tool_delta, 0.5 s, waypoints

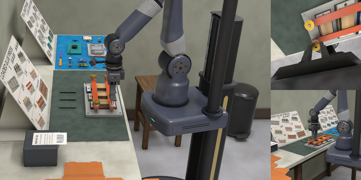R -40 809 1592, 1 100 0, -11 0 99, 28. Base. Camera 900, 3 44 90, 100 -7 0

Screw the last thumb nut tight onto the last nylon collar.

R500500510500500500489 B500500500
